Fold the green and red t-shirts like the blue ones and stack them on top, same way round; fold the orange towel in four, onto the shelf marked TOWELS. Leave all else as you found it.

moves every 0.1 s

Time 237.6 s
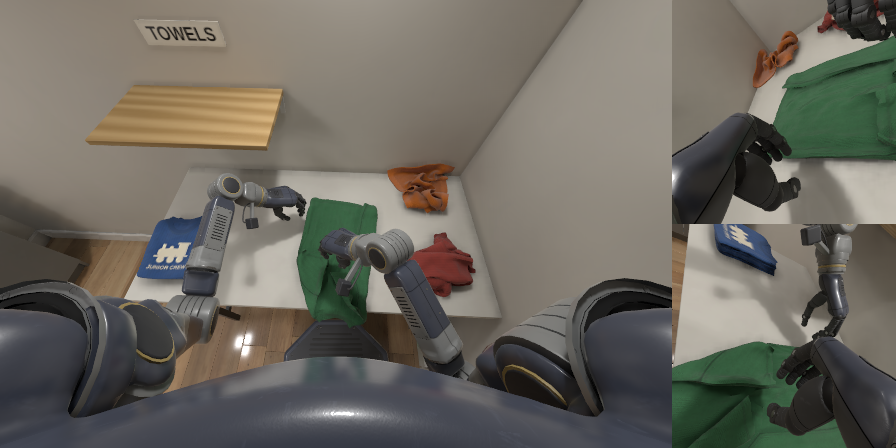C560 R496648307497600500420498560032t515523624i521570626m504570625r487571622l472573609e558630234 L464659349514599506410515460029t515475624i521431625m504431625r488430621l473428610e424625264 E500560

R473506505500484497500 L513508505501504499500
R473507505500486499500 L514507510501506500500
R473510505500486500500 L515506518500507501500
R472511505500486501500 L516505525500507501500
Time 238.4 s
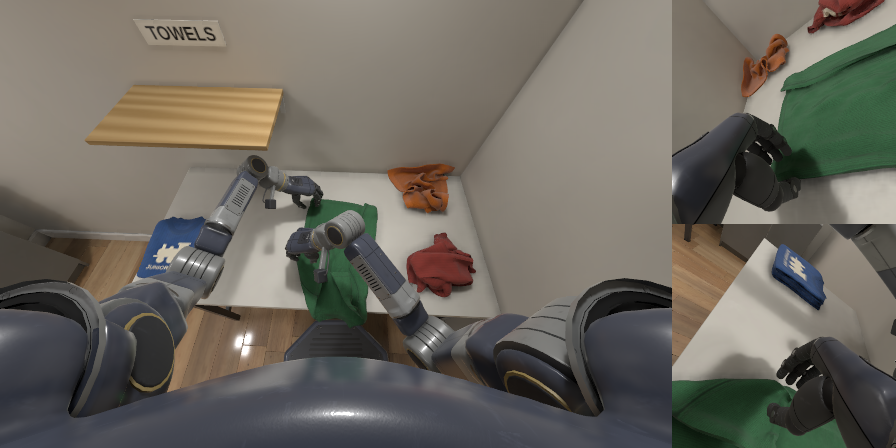C560 R475657311500600500403500524032t515523624i521570626m504570625r487571622l472573609e549631253 L475665364514599503404514477029t515475624i521431625m504431625r488430621l473428610e426614287 E500560

R494517501500495501500 L507506509500504503500
R496519500500497501500 L506507507500503503500
R497518500 L504507504500503503500
R499516500501499500500 L503506502500502503500
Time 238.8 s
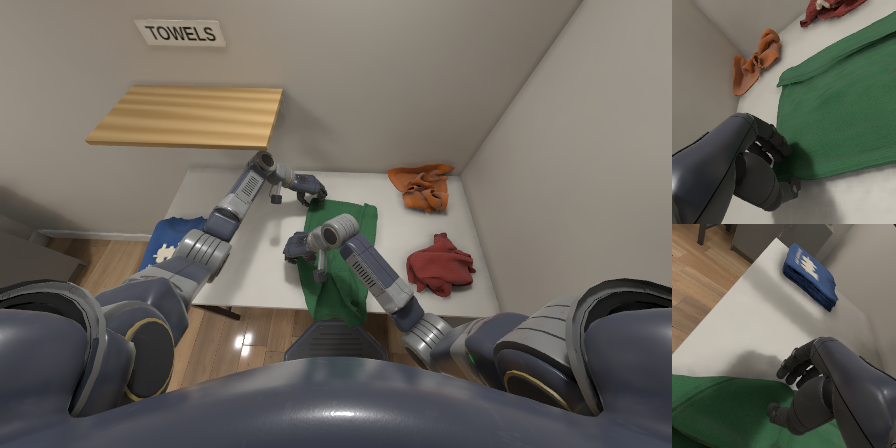C560 R472666312500600500401500517032t515523624i521570626m504570625r487571622l472573609e548631254 L478668369509600501402509483029t515475624i521431625m504431625r488430621l473428610e429610293 E500560

R500512499 L502504501500501502500
R500507499500499500500 L501503499500501501500
R500503499
hold
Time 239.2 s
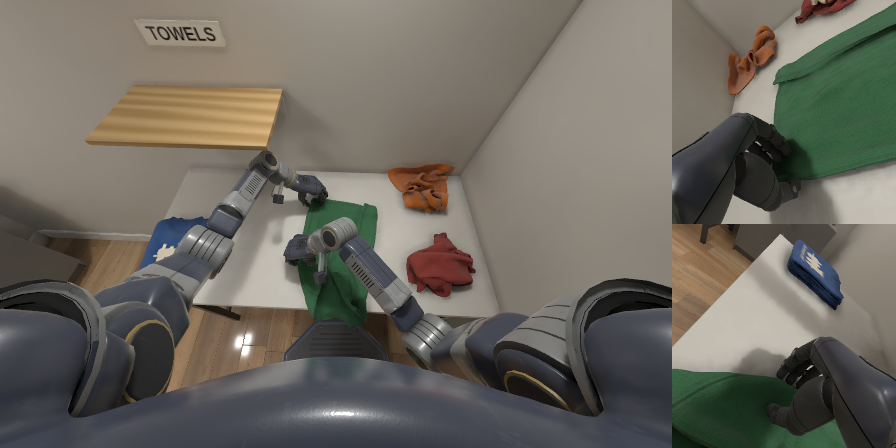C560 R472669312500600500401500515032t515523624i521570626m504570625r487571622l472573609e548631254 L478670369507600501401507484030t515475624i521431625m504431625r488430621l473428610e430609295 E500560

hold
R502501499t500505500i500494500m500495500r500495500l500495500 L501500500t500496500i500505500m500504500r500504500l500505500
R503501499 L503500500
R504501499i500494500m500495500r500495500l500495500 Li500505500m500504500r500504500
R504501499t500505500i500494500m500495500r500495500l500494500 L503500499t500497500i500505500m500505500r500504500l500506500
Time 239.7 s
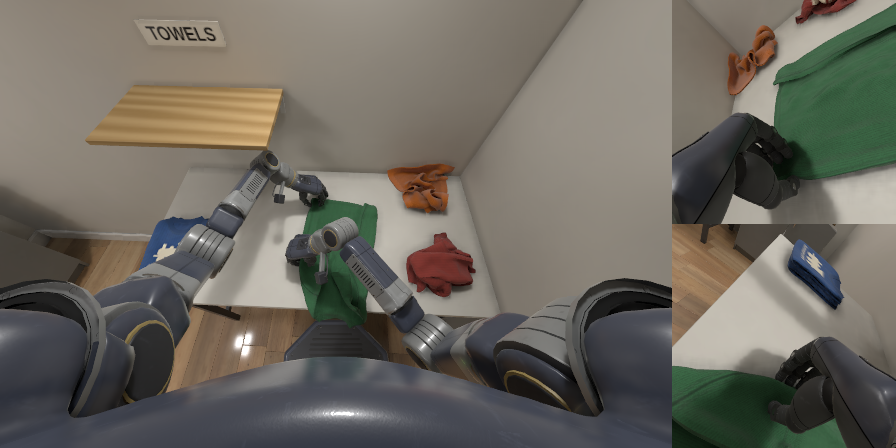C560 R473669312500600500401500515023t515526624i521565626m504566625r487566622l472568609e548631254 L479670370507600501401507484022t515472624i521436625m504435625r488434621l472433610e430609295 E500560

R504501499i500494500m500495500r500495500l500494500 L504500499t500497500i500505500r500504500l500506500
R504501499t500504500i500494500m500495500r500495500l501494500 L504500499t500497500i500505500m500505500r500504500l500506500
R504501499t500504500i500494500m500494500r500495500l501494500 L503500500t500496500i500506500m500505500r500504500l500506500
R504501499t500504500i500494500m500494500r500495500l500494500 L503500500i500506500r500504500l500506500
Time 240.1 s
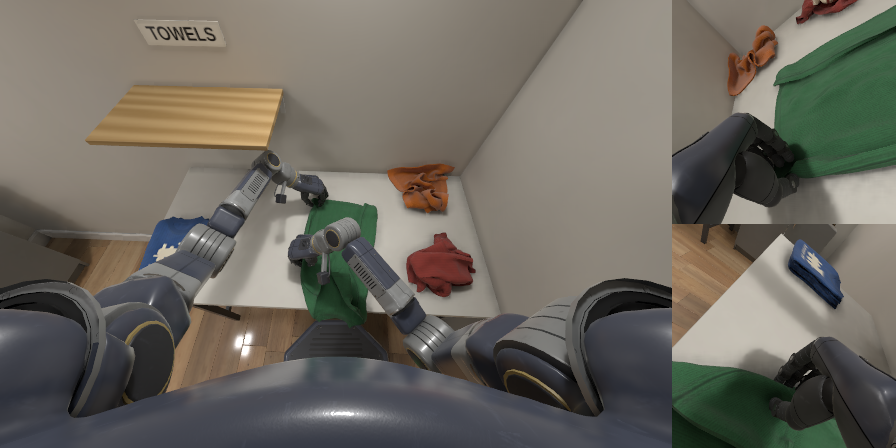C560 R474669312500600500401500515013t515531624i521558626m504560626r487560622l473561610e549631253 L480670370507600501401507484014t515470624i521441626m504440625r488438621l472440610e431609296 E500560

R504501499t500505500i500493499m500494499r500495500l500494500 L503500499t500496500i500506500m500505500r500504500l500506499
R504501498t500505500i500493499m500494499r500495500l500494500 L503500499t500496500i500506499m500505500r500504500l500507499
Rt500505500i500493499m500494499r500495500l500494500 Lt500496500i500507499m500505500r500504500l500506500
Rt500506500i500494499m500495500r500495500l500494500 Lt500495500i500506499m500505500r500504500l500505500
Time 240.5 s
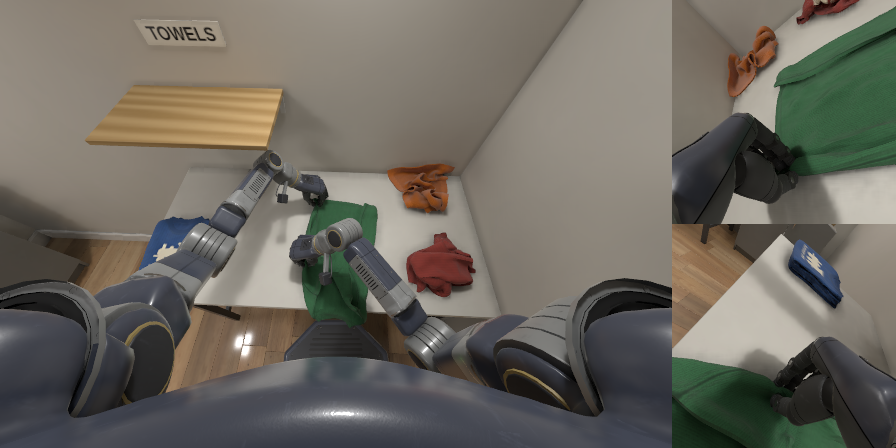C560 R475669311500600500401500515003t515534625i521552626m504554625r487554622l472553610e549631252 L481670370507600501401507484004t515466624i521448626m504446625r488443621l472448609e432609296 E500560

Rt500506500m500495500r500494500 Lt500495500i500505499m500505500r500504500
Rt500504499i500495498m500494499r500494500 Lt500494500m500505500r500504500
R502502499t501509497i499495498m500497498 Lt500497499i500502499r500505500
Rt502519494i498489496m501495497 Lt501486496i499508497m500504498r500506500
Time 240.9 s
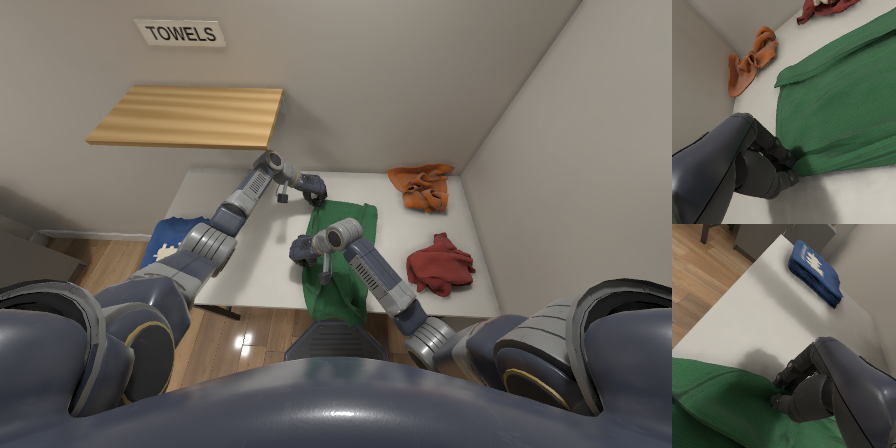C560 R475669312500600500401500515001t515534625i522551626m503551626r487548622l472549610e549631252 L481670370507600501401507484002t515466626i521450626m504449626r488448621l472451609e432609296 E500560

Rt503528489i498485494m501493496 Lt502476491i498513494m500506496
Rt504531488i498483493m501491496 Lt503469487i498516493m501508495
Rt503531487
Lm501508496
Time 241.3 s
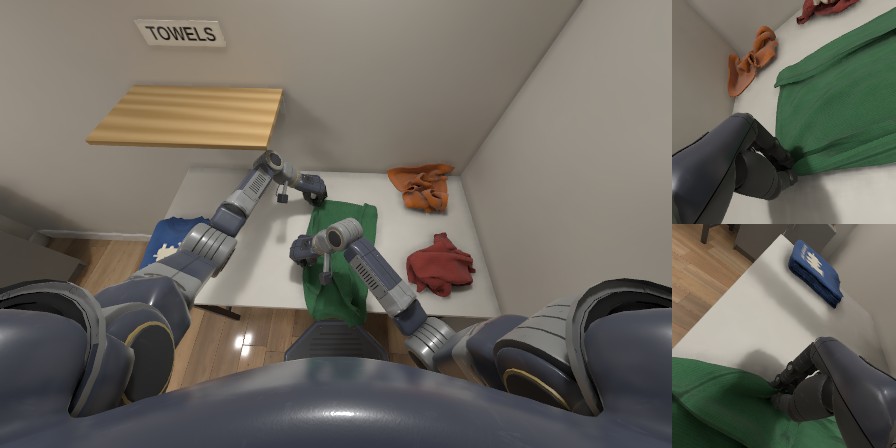C560 R475669312500600500401500515000t514536625i522549625m504552626r487547622l472549610e549631252 L481670370507600501401507484000t515465625i520450625m505449626r488452622l472451609e432609296 E500560

Ri497484493 L500500499
hold
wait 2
R502500499500500501500 L501498499
R503497499500500502500 L502496499
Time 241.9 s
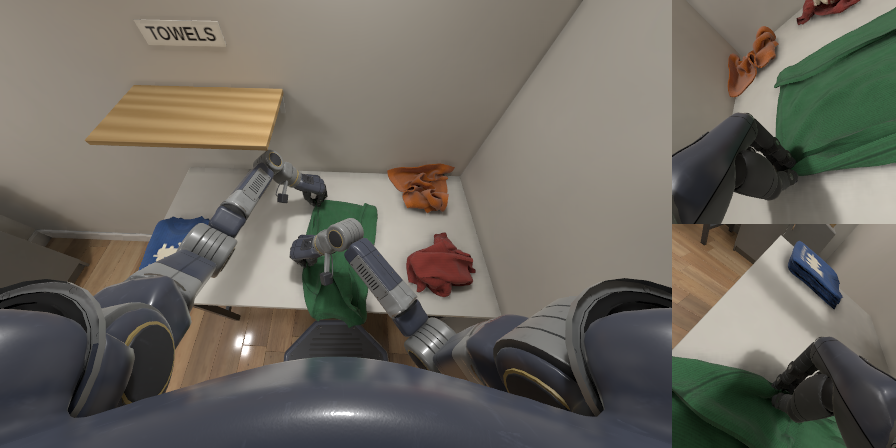C560 R475669311499600500401499515000t513536625i521550625m504552626r487547622l472549610e549631252 L481669370507600501401507484000t515465625i521451625m504449626r488452622l472451609e432609296 E500560

R504493499501500503500 L503492499500501500500
R505489499501500505500 L506489498500502500500
R507488498501500507500 L509487498500502500500
R509489497501500508500 L511488497500503500500
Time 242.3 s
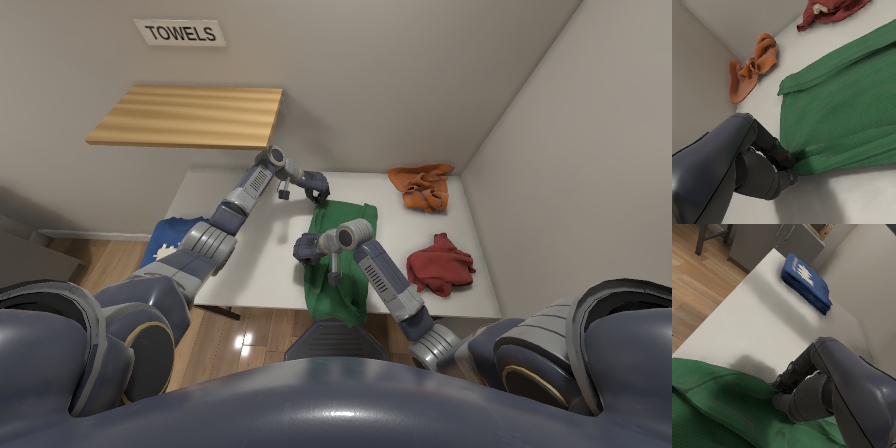C560 R477665311490600502402490515000t513536625i521550625m504552626r487547622l472549610e551631248 L484665369507600501401507487000t515465625i521451625m504449626r488453622l472451609e432608296 E500560

R510491497501500508500 L512490496500503500500
R511494498501500507500 L514492496500504500500
R511495498501500507500 L516494496500504500500
R512496497501500508500 L517496497500504500500e505493507
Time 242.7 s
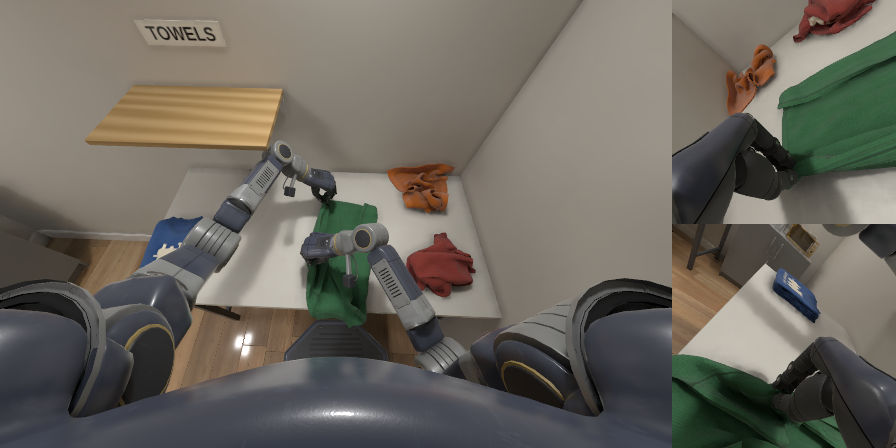C560 R481662310479598503403479515000t513536625i521550625m504552626r487547622l472549610e553631243 L490662368507600500401507493000t515465625i521451625m504449626r488453622l472451609e434607298 E500560

R513498497501500508500 L516498497500504500500e506494507
R513500497502500508500 L515500497501503500500e509497505
R512503497502500508500 L515503496501503500500e510497504
R513505497501500507500 L514506496500503500500e511496505
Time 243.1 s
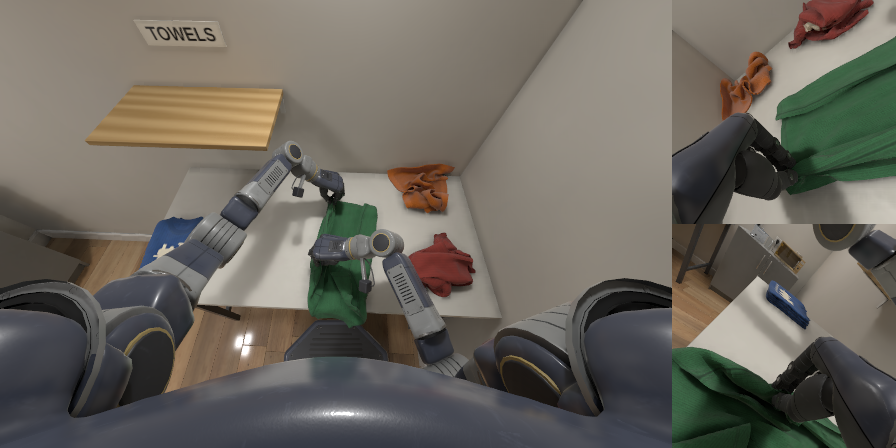C560 R486663310467594505407467514000t513536625i521550625m504552626r487547622l472549610e555631236 L497663367507600500400507498000t515465625i521451625m504449626r488453622l472451609e436606300 E500560

R512507497500500507500 L513507497500503500500
R511507497501500506500 L511507498500503500500
R507506497501500504500 L508505498
R504504498 L504503499
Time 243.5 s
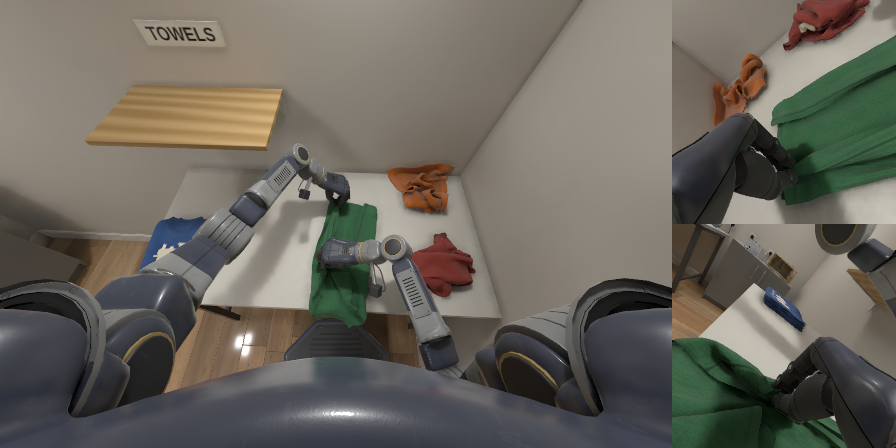C560 R490665309460592506409460514000t513536625i521550625m504552626r487547622l472549610e555630232 L501666367507600500400507501000t515465625i521451625m504449626r488453622l472451609e441604302 E500560

R502502499500500501500
L500500499
hold
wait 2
L500499499500501500500
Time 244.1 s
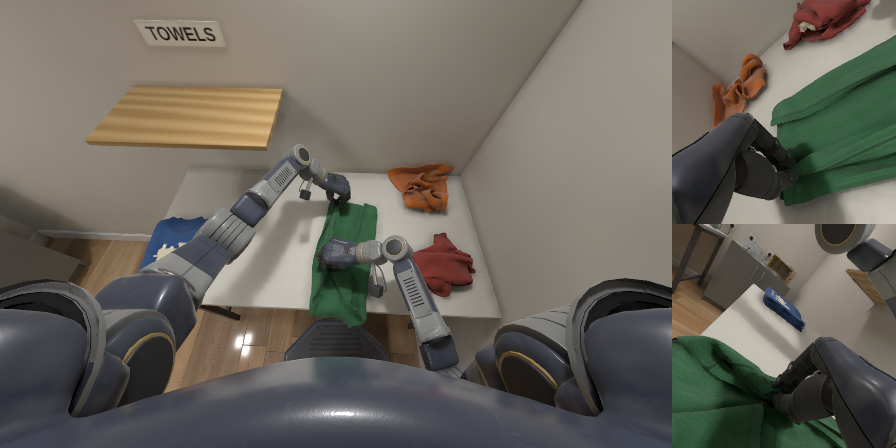C560 R490666309460591506410459514000t513536625i521550625m504552626r487547622l472549610e555630232 L501666367507600500400507501000t515465625i521451625m504449626r488453622l472451609e441604302 E500560

Rt505529488i498485493m501491495r500501500 Lt503471488i499515493m500508496
Rt504519493i499493497m501498497r500506500l499505500 L500499499t502481493i500507497m500501498r499495501l499495501
Rt503502498i500508501m500508499r500513500l498513501 Lt501497497i501492500m500491499r500490500l499487501
Rt502491499i500517500m500515500r500516501l500518500 Lt500508499i501483500m500485499r499478502l500481500
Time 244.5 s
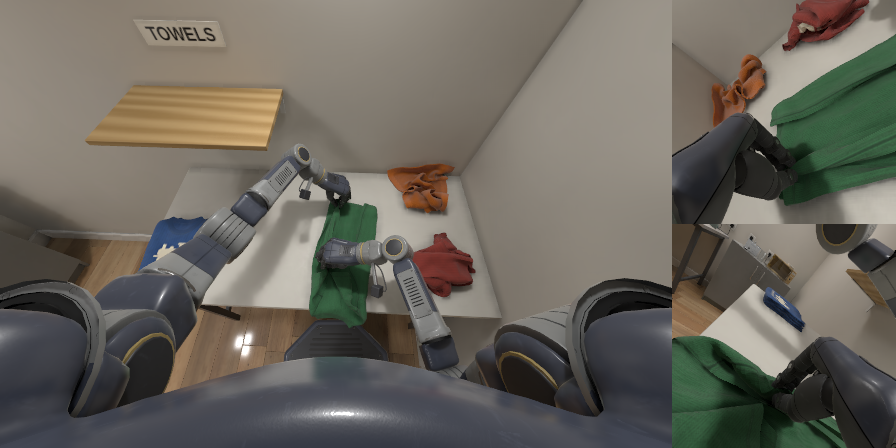C560 R490666309460591506410459514001t513538624i522552626m504555626r487552622l471554610e555630232 L501666367507600500400507502001t515463624i521448626m504446625r487448622l471446610e441604302 E500560

Rt502487500i499512499m500514500r501511500 Lt500511500i500487499m500485500r500483501
Rt501487501i499514499r501509500l501507499 Lt500512501i500486499r500490499l501492499
Rt500495501i500506500m500503500r500506499l501504499 Lt500505500i500494500m500496500l501497500
Rt500499500i500503500 Lt500501500i500497501
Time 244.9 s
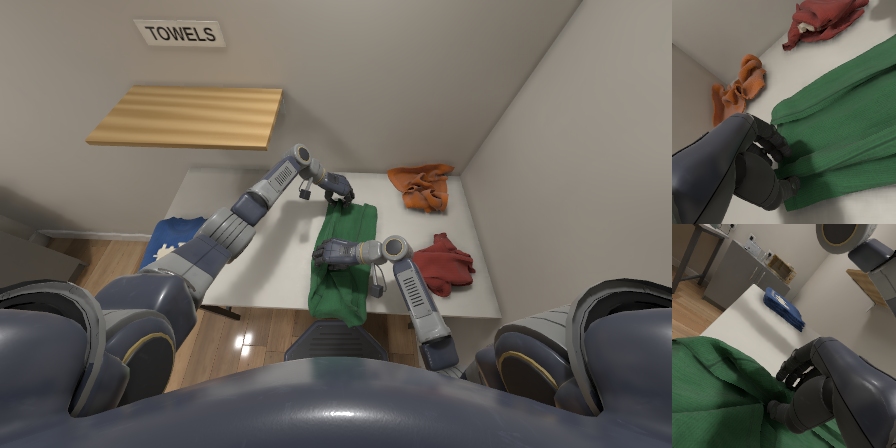C560 R490666309460591506410459514026t515526625i521567625m504568626r488565622l472567609e555630232 L501666367507600500400507502026t515474624i521433625m504432625r487432622l472432609e441604302 E500560

Rm500499500 Lm500501500
R501499499i500499500l500501500 L501499499i500501500
hold
L501499499
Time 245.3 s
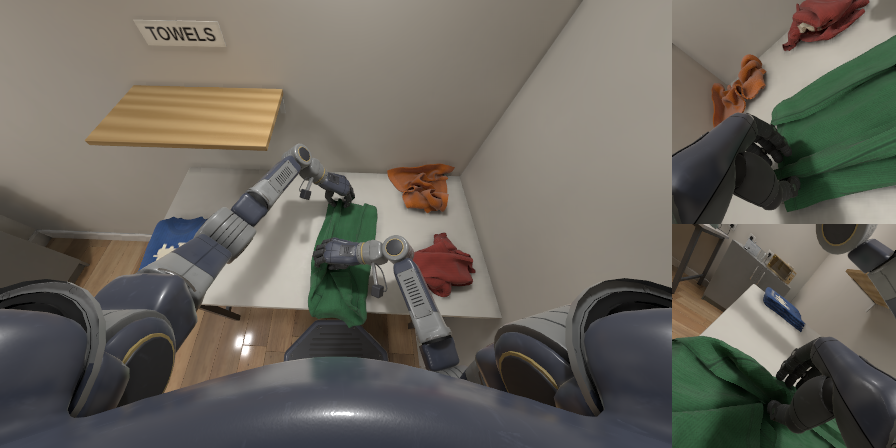C560 R491665309460591506410459514026t515526624i521567625m504567626r487568621l472570609e555630232 L501666367507600500400507502026t515474624i521433625m504433625r487432621l472431610e442604302 E500560

L501500499
R501500499
L501499498
R502500499 L503499498
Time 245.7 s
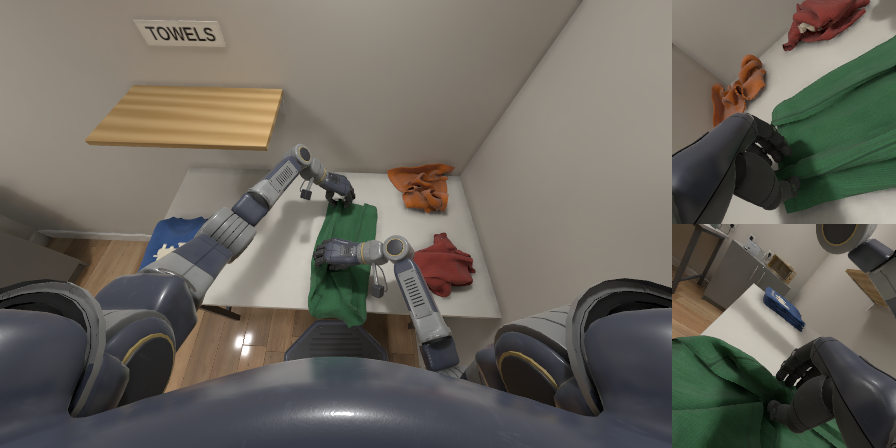C560 R491666309460591506410459514026t515526624i521567625m504567626r487568621l472570609e555630232 L502666367507600500400507502026t515474624i521433625m504433625r487432621l472431610e442604302 E500560

R505499498 L505499498
R509499498 L508499498
R513498497 L512498497
R516497497 L516498496
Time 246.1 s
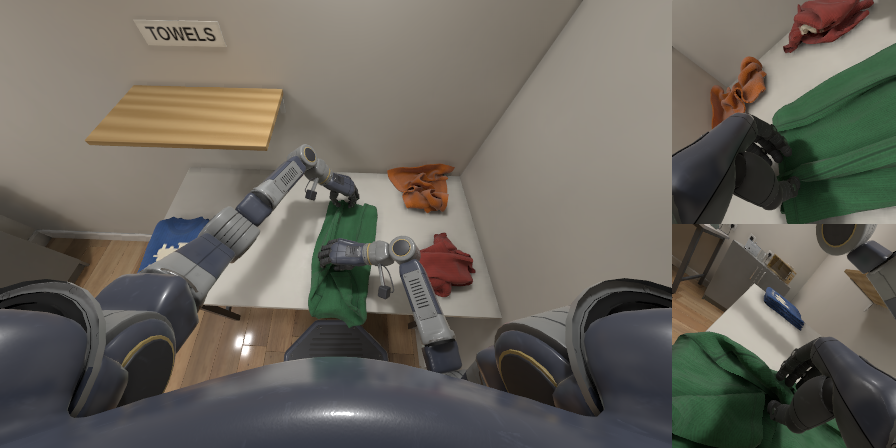C560 R495665308460591506410459514026t515526624i521567625m504567626r487568621l472570609e555630230 L506666366507600500400507502026t515474624i521433625m504433625r487432621l472431610e444604302 E500560

R518497497 L518497496
R518495497 L517495497
R516493496500501500500 L515493497
R514492496500503500500 L509491495500498499500
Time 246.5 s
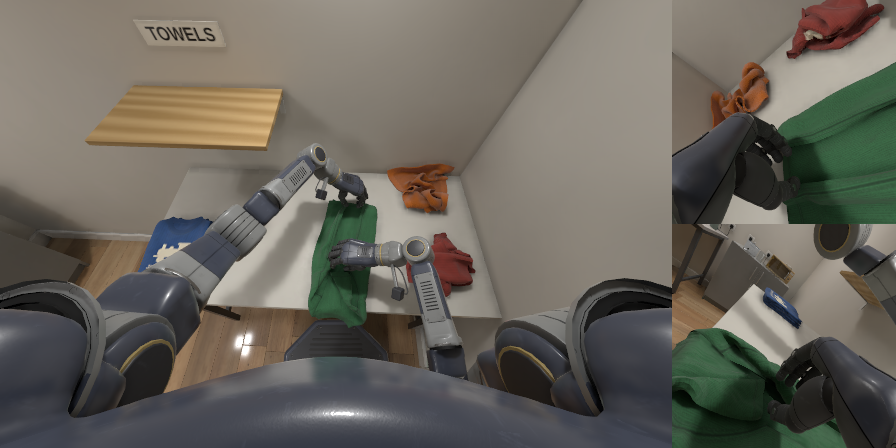C560 R503663307460591507410459515026t515526624i521567625m504567626r487568621l472570609e554629228 L513664365507600500400507502026t515474624i521433625m504433625r487432621l472431610e447603303 E500560

R512490495500504500500 L502490494500497499500
R511488494500505500500 L498488493500497499500
R510486494500506500500 L498486492500497499500
R509484493500506500500 L498484491500497499500
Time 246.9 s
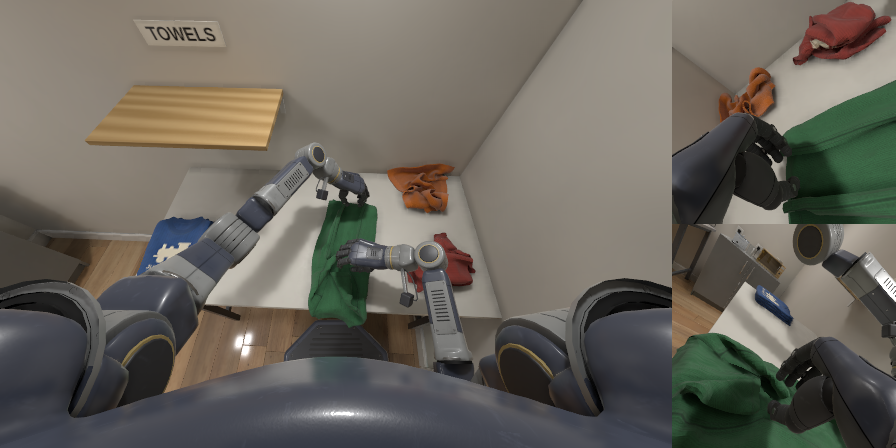C560 R508657305460591510412459522026t515526624i521567625m504567626r487568621l472570609e554628222 L513659362508600500400508497026t515474624i521433625m504433625r487432621l472431610e443606300 E500560

R507483493500506500500 L498482491500498499500
R505484493500505500500 L498483491500498499500
R504485494500504500500 L497485492500498499500
R502489496500503500500 L498489493500498499500
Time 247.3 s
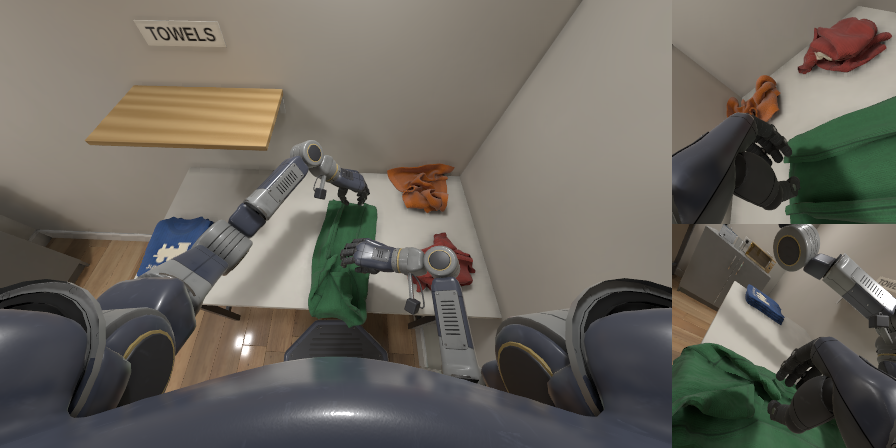C560 R510651303461591513413459529026t515526624i521567625m504567626r487568621l472570609e554626217 L512652359510600501401510494026t515474624i521433625m504433625r487432621l472431610e439609298 E500560

R501493497500502500500 L498492496e494500499
Le496498501
hold
hold
hold
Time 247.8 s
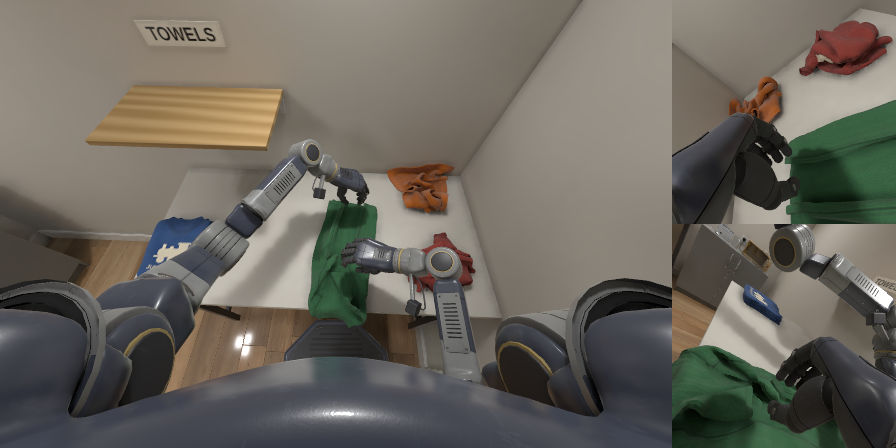C560 R510650302461591513414459530026t515526624i521567625m504567626r487568621l472570609e554625216 L512651359510599501401510493026t515474624i521433625m504433625r487432621l472431610e437609297 E500560

hold
hold
R499499499
R499499498 L499499499
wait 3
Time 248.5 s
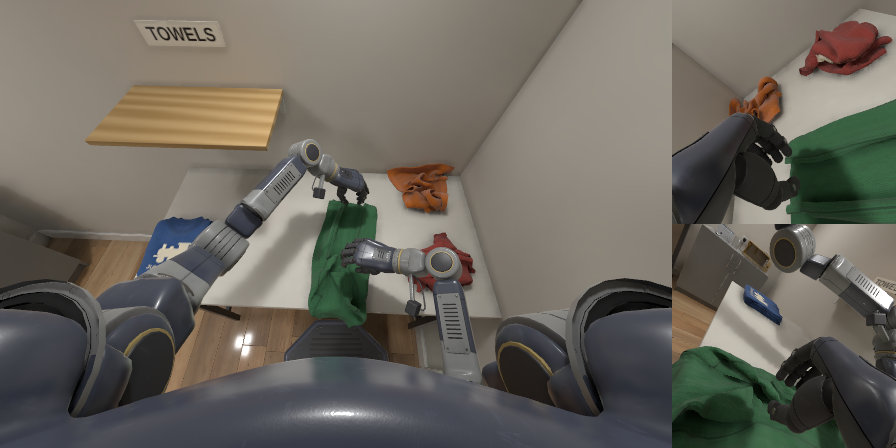C560 R510649302461591513414459530026t515526624i521567625m504567626r487568621l472570609e555625216 L512651359510599501401510493026t515474624i521433625m504433625r487432621l472431610e437609297 E500560

B496500500
L500499499 B486500499
R500500498 B473500499
B460500498
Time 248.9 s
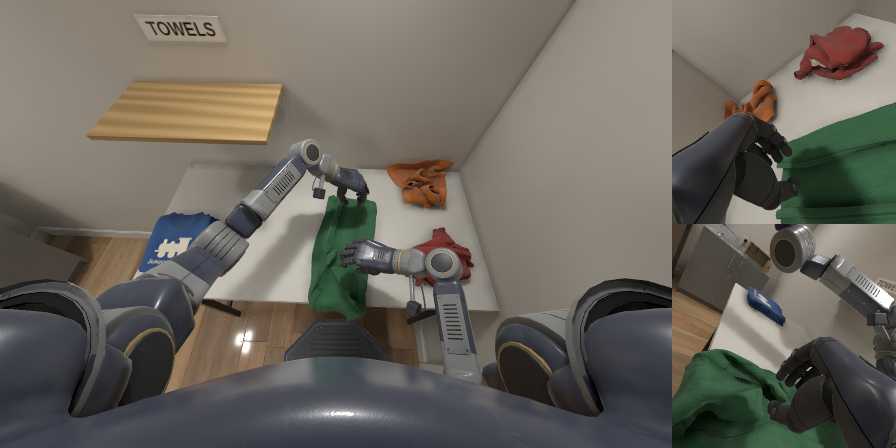C561 R510650301461591513414459530026t515526624i521567625m504567626r487568621l472570609e555625215 L512651357510599500401510493026t515474624i521433625m504433625r487432621l472431610e437609297 E500560

B449500498
B442500497
B439500497
B439500497
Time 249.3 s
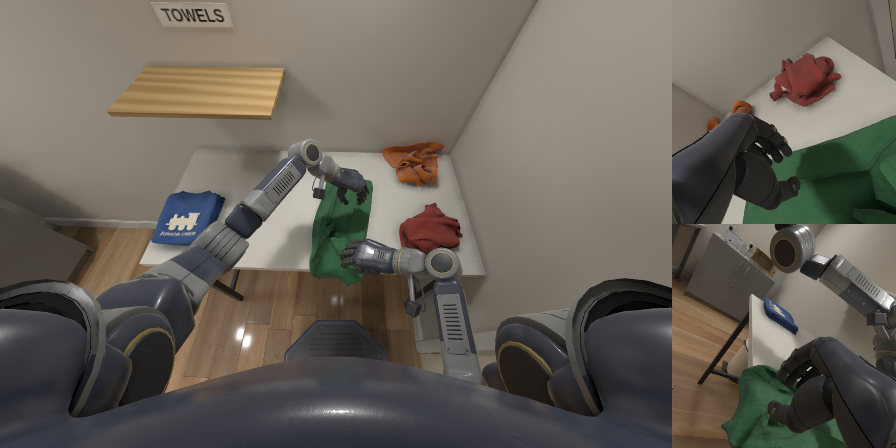C560 R510649302461591513414459529026t515526624i521567625m504567626r487568621l472570609e554625219 L512650359510599501401510493026t515474624i521433625m504433625r487432621l472431610e437609301 E500560

B441501498
B447501498
B456500498
B468499498
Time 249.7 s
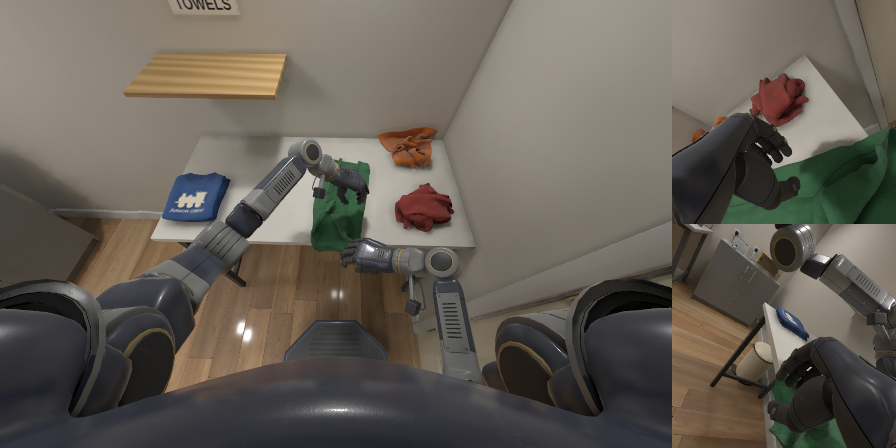C560 R510649303461591514414459529026t515526624i521567625m504567626r487568621l472570609e555625219 L512650360510599501401510493026t515474624i521433625m504433625r487432621l472431610e437609301 E500560

B481500499
hold
hold
hold
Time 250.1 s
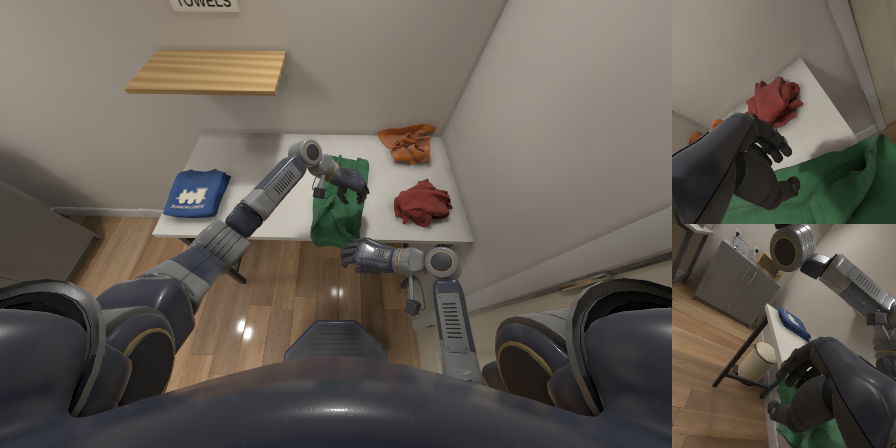C560 R510650302461591513414459530026t515526624i521567625m504567626r487568621l472570609e555625215 L512651359510599501401510493026t515474624i521433625m504433625r487432621l472431610e437609297 E500560

hold
hold
hold
hold
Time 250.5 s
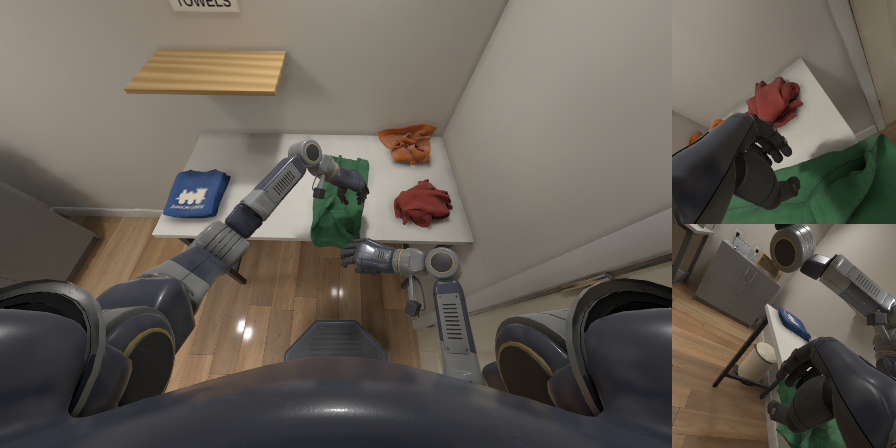C560 R510649302461591513414459530026t515526624i521567625m504567626r487568621l472570609e554625216 L512650359510599501401510493026t515474624i521433625m504433625r487432621l472431610e437609297 E500560

hold
hold
hold
hold
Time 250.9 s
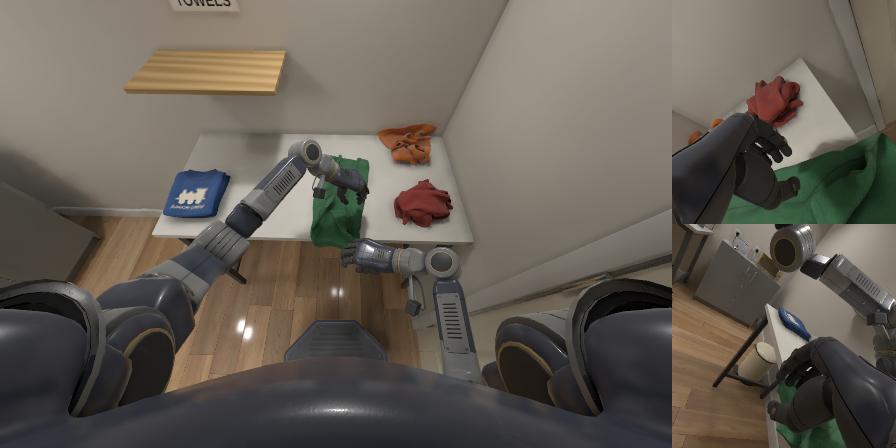C560 R510650302461591513414459530026t515526624i521567625m504567626r487568621l472570609e554625215 L512651359510599501401510493026t515474624i521433625m504433625r487432621l472431610e437609297 E500560

Le494495504
Le490491507
Le489489508
Le490489508
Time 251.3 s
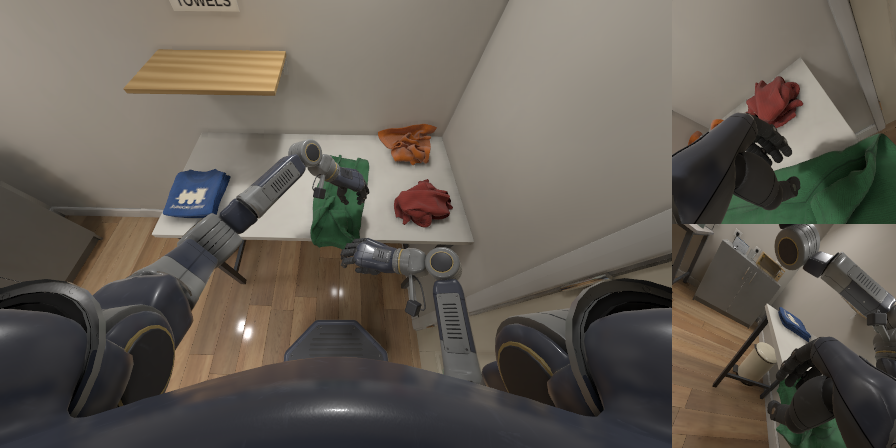C560 R510650302461591513414459530026t515526624i521567625m504567626r487568621l472570609e555625216 L512651359510599501401510493026t515474624i521433625m504433625r487432621l472431610e434606299 E500560

Rt500494500i500506500m500506500r500506500l500506500 L498499498t500506500i500493500m500493500r500493500l500493500e490491506
R502500499500501501500t500486500i500514500m500514500r500513500l501512500 L496498496500498499500t500515500i500485500m500485500r500487501l500486500e490497500
R504500498500503502500t500478500i500522500m500518500r500518501l499521499 L491497494500496498500t500522500i500478500m500479500r500480501l500481499
R507500497501505503500t500478500i500521500m500520500r500521500l500520498 L484496489500493496500t500521500i500480500m500480500r501482501l501483498
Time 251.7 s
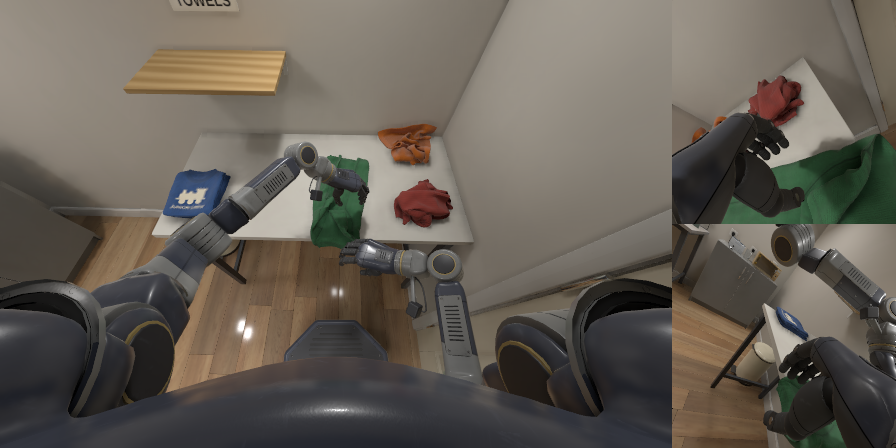C560 R511650302460590514416457532058t515510625i521585626m504582626r487583622l472586609e554625214 L509650357512599501401512489060t515490624i521415625m504416626r487416622l472414609e428605299 E500560

R509500497501507504500m500515500 L478494485500489494500t500514500i500487500m500487500r500485499l501489498
R510502497501508505500 L474494482500487493500r500492499
R511503497501508505500t500498500l500501499 L473495480500486493500l500497499
R511504498501509505500 L474496480500486493500m500499500
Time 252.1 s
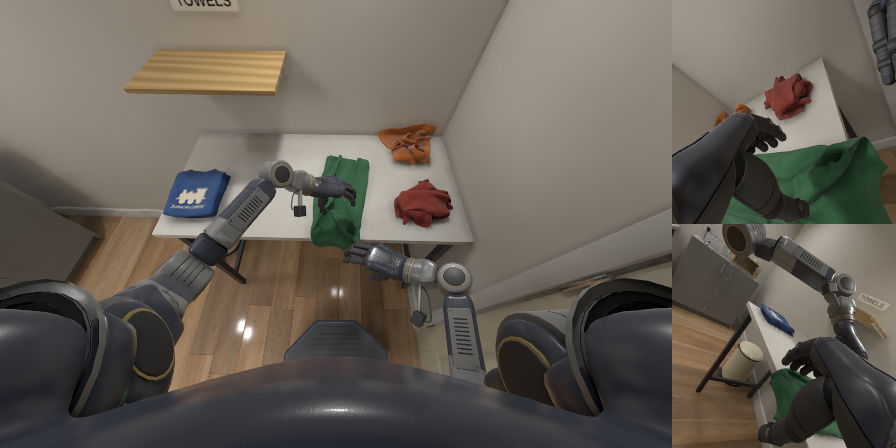C560 R516651301455587521423451541080t515499625i521594625m504594626r487594621l472594607e553621208 L499648350522597505408523469080t515501624i521406625m504406626r487406622l473406607e419615283 E500560

R509505498501509506500 L476498479500486493500
R508505498501509506500 L478499479499485493500e503522448
R506505499501509505500 L480500478500485493500e514521445
R504506498502510506500 L483501477501486492500e533522439
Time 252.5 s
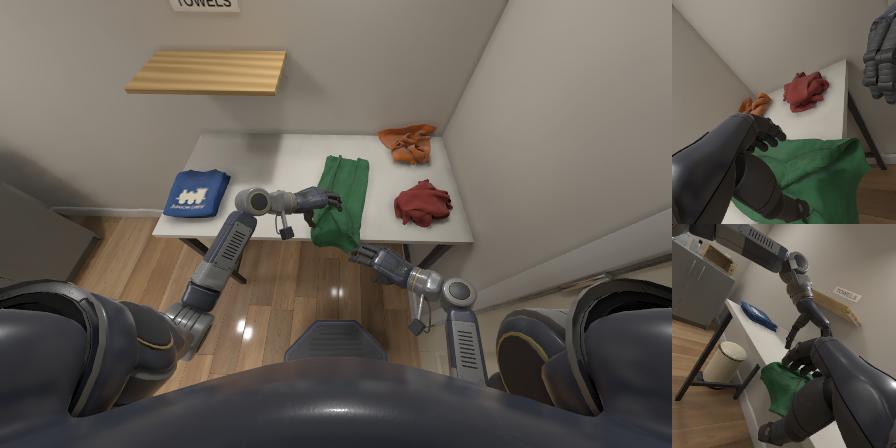C560 R519653301451583528434444550080t515499625i521594625m504594626r487594621l473592608e550618203 L490647341531594512420533450080t515501624i521406625m504406626r487406622l473405607e421626259 E500560

R502506498503509506500 L486501478503488492500e559521439
R501505498503507505500 L490501482504490494500
R500505499503506504500 L493502486504492495500
R501505500504505504500 L494503487504494495500
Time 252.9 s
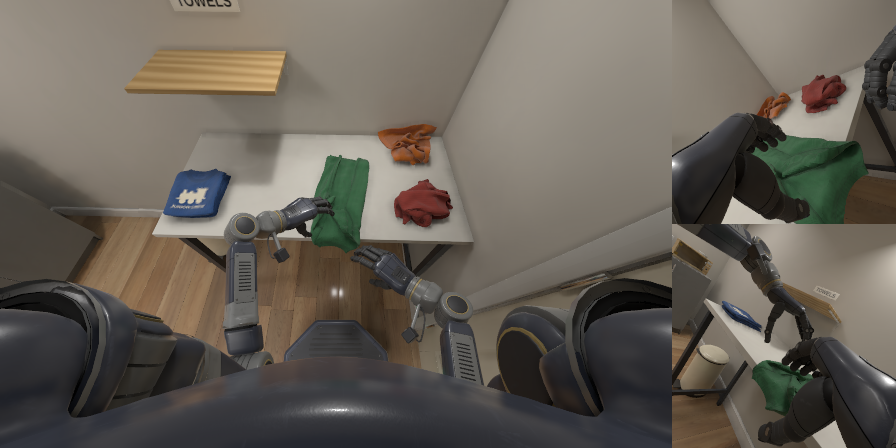C560 R519655302449577538445437554080t515499625i521594625m504594626r487594621l473592608e546615199 L486647335539589523433545441080t515501624i521406625m504406626r487406622l473405607e456630238 E500560

R500506500504505504500 L493506483505494495500
R500508500505508505500 L491510476506492493500
R499511499506510507500 L490513471508489490500
R499513499507511507500 L490516470509488490500
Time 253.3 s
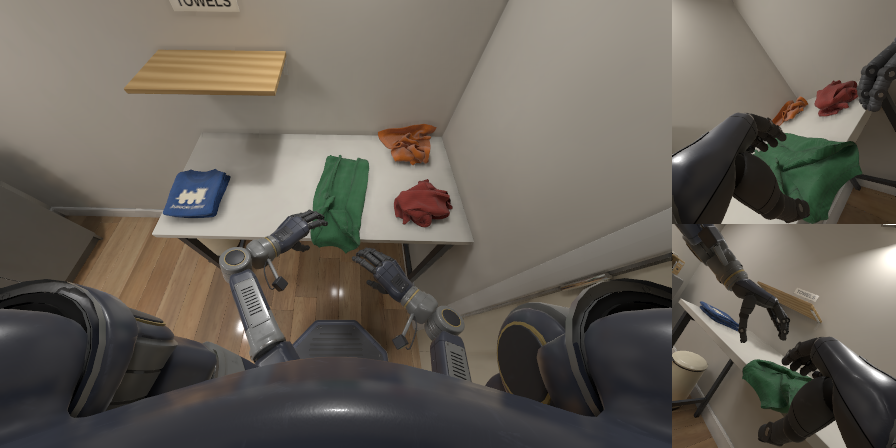C560 R519659302448569550457428555080t515499625i521594625m504594626r487594621l473592608e542613198 L482651325545580539448559438080t515501624i521406625m504406626r487406622l473405607e483620231 E500560

R500513501507511507500 L491517472509487490500
R500514502507510507500 L493518477509487490500
R499514502507510507500e492503507 L495519481509488490500
R499513502508510506500e495504507 L498519486510489491500
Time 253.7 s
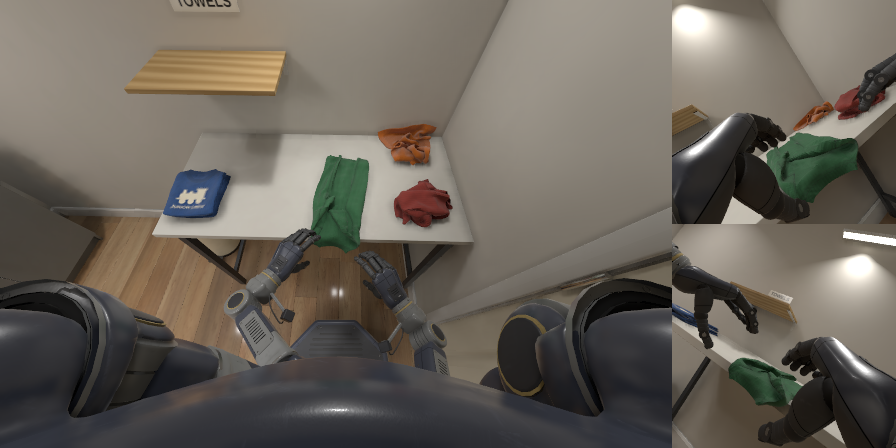C560 R519664304450557565474419552080t515499625i521594625m504594626r487594621l473592608e535613200 L479658317547566558470574440080t515501624i521406625m504406626r487406622l473405607e494611228 E500560

R499513503508509505500e497506509 L500518489511490493500
R498514505509509504500e500508511 L501519491512490495500
R497514506509509503500e501510513 L501521492512491496500
R496515507508509503500e499511516 L501523493512491496500
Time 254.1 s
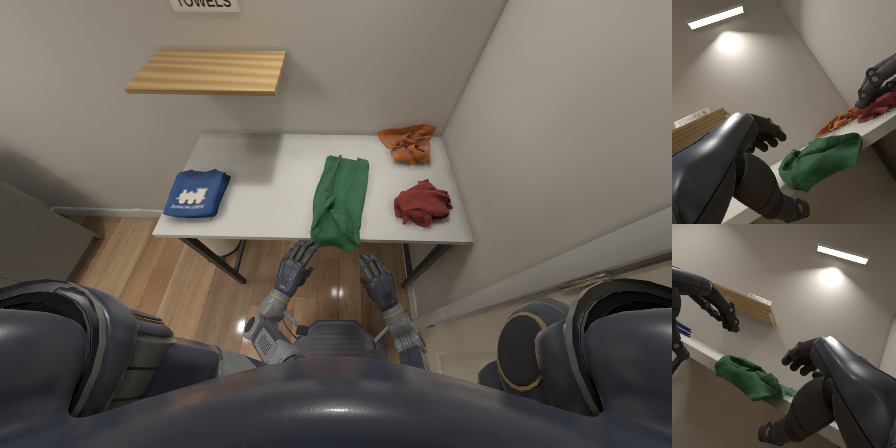C560 R518670307457545578486411543080t515499625i521594625m504594626r487594621l473592608e535617205 L480666314541551576484586451080t515501624i521406625m504406626r487406622l473405607e495611231 E500560

R497514508508509503500e500511519 L501524494512491495500
R497513508508508502500e501511520 L502522496511492496500
R497511507506507502500 L502519497509493497500
R498507504504505501500 L503513498506496498500
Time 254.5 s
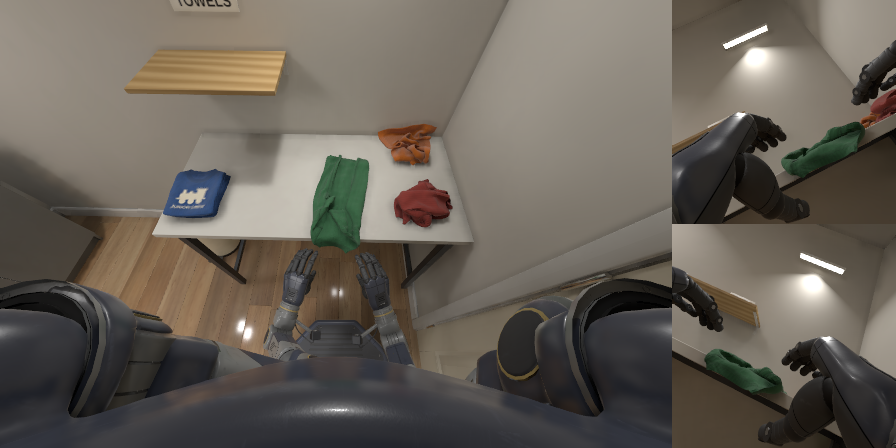C560 R517675310465535587494407535080t515499625i521594625m504594626r487594621l473592608e535622213 L480674312534536587494593464080t515501624i521406625m504406626r487406622l473405607e489617236 E500560

R499504502503503500500 L502507499504498499500
L501503499
L500501499
hold
hold
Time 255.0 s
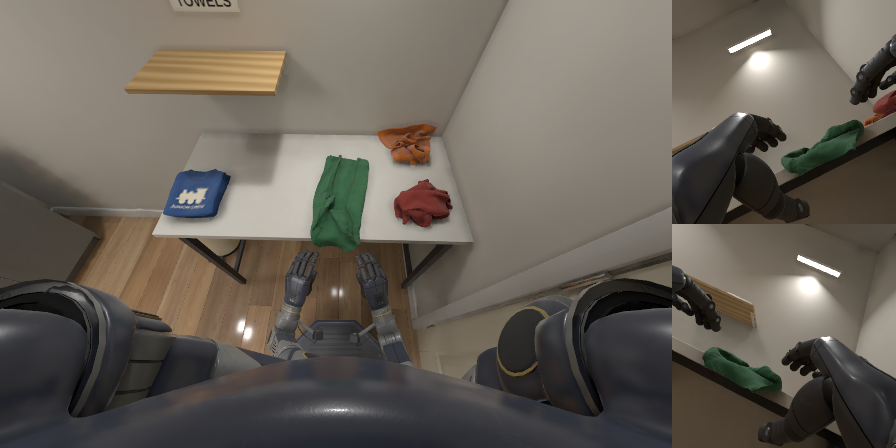C560 R517676311467533588495406533080t515499625i521594625m504594626r487594621l473592608e535623215 L481676312533533588495594466080t515501624i521406625m504406626r487406622l473405607e487619237 E500560

hold
hold
L500500500
hold
L500500500
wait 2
R500499504t500504500i500495500m500496500r500496500l499500500 L500500504t500495500i500505500m500505500r500505500l500504501
R499499510 L500499509500499500500
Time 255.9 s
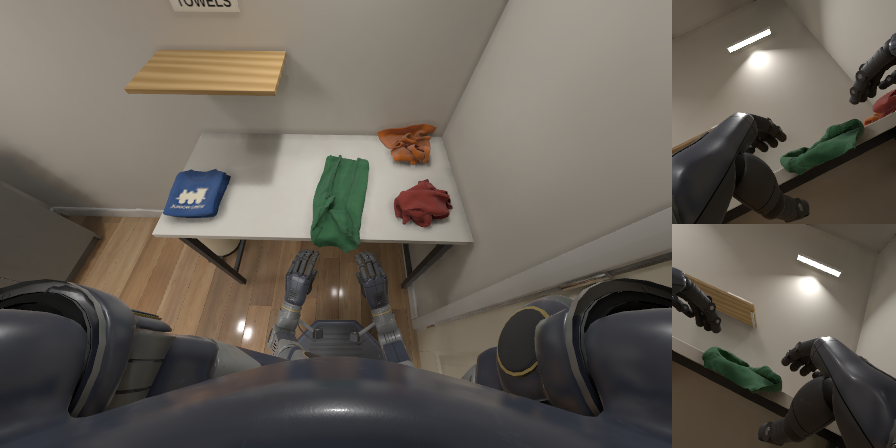C560 R517675311467533588495406534078t515500625i521593625m504594626r487594621l473592608e535623216 L481676313533533588495594466078t515500624i521407625m504407626r487406622l473406607e487619238 E500560

R498498517500501500500t500504500i500496500m500496500 L501498516500498500500t500497500i500501500m500500499r500504500l500503501
R498498522500502500500m500500499e493503513 L501497521500498500500t500489500i500505500m500502499
R499497526500503500500t500511500i500494500m500497499r500499500l500502499e490503516 L501497524500498500500t500499500i500501500m500501500
R498497526500503500500t500503500i500498500m500499500e492503516 L500498525500497500500
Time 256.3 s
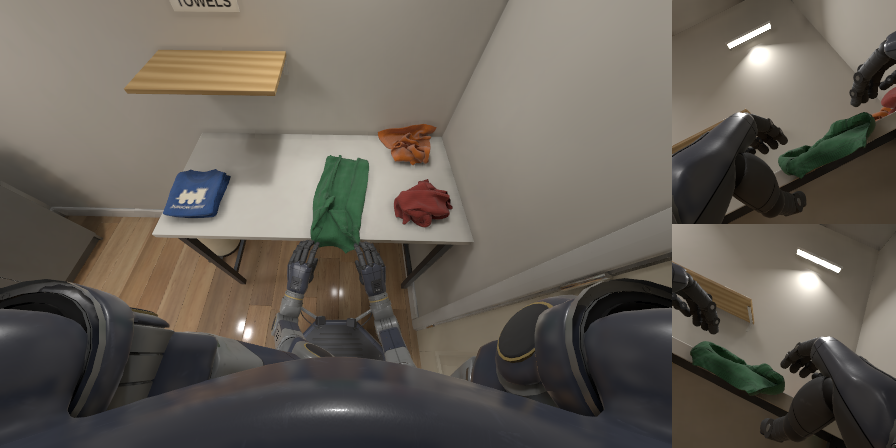C560 R517675322470533589496406534065t515508625i521586625m504590625r487590621l473589609e532625221 L481675323530534589496594466066t515492624i521412625m504410625r487410622l473409608e487619241 E500560

R497497525500502499500t500510500i500495500m500496500e494504516 L501497524500497501500
R498497524500502499500t500495500i500504500m500501500e494503516 L501497523500498501500i500499500
R499498518m500501500e495502513 L501497518501498500500
R500498512500501500500i500504500e497502509 L500498511e497502501
